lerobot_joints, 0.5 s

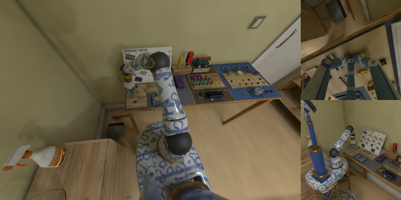R joints 2 54 31 84 -32 51 103, 574 163 15, 0 0 -100, 43 -90 0, 10, tips 0 -13 147, 12 7 147, -10 6 147. Torso joints 528. Base. Head -14 57. Camera 8 134 728, 52 -13 -84, -25 -97 0
{"j1.pos": 2.3, "j2.pos": 54.5, "j3.pos": 31.0, "j4.pos": 84.0, "j5.pos": -32.5, "j6.pos": 50.8, "j7.pos": 103.1, "grip.pos": 7, "thumb_x.pos": 0.0, "thumb_y.pos": -12.8, "thumb_z.pos": 146.9, "index_x.pos": 11.8, "index_y.pos": 6.8, "index_z.pos": 146.7, "middle_x.pos": -10.5, "middle_y.pos": 6.1, "middle_z.pos": 146.9, "t1.pos": 527.5, "forward.pos": 0.0, "left.pos": 0.0, "turn_left.pos": 0.0, "pan.pos": -14.4, "tilt.pos": 57.3}

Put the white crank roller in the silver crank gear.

{"j1.pos": 5.1, "j2.pos": 50.0, "j3.pos": 31.7, "j4.pos": 88.6, "j5.pos": -31.1, "j6.pos": 50.6, "j7.pos": 102.1, "grip.pos": 0, "thumb_x.pos": 0.0, "thumb_y.pos": -7.3, "thumb_z.pos": 144.0, "index_x.pos": 4.8, "index_y.pos": 2.9, "index_z.pos": 142.8, "middle_x.pos": -3.3, "middle_y.pos": 2.0, "middle_z.pos": 143.1, "t1.pos": 527.6, "forward.pos": 0.0, "left.pos": 0.0, "turn_left.pos": 0.0, "pan.pos": -14.5, "tilt.pos": 57.3}
